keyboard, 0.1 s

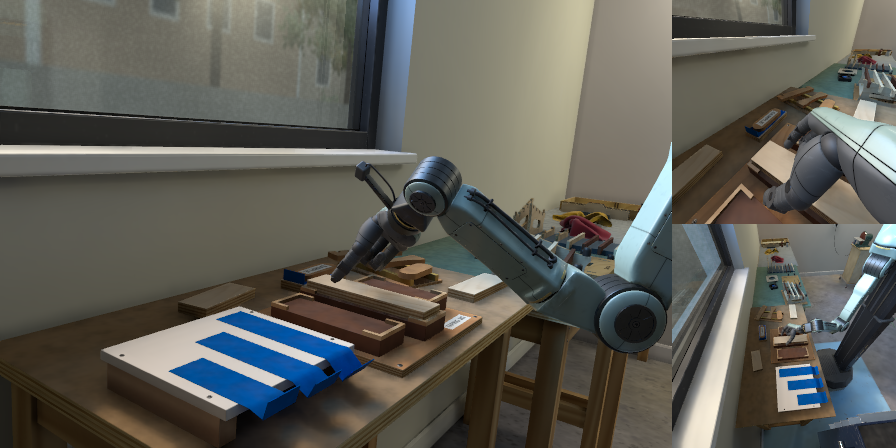R 39 255 992, -57 80 17, 29 1 96, 49, tips 19 9 149, 19 103 150, 8 53 90, -13 49 79. Base. Camera 304, 1 18 98, 100 -8 0

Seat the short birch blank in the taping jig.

> a11 w2 q4 j1
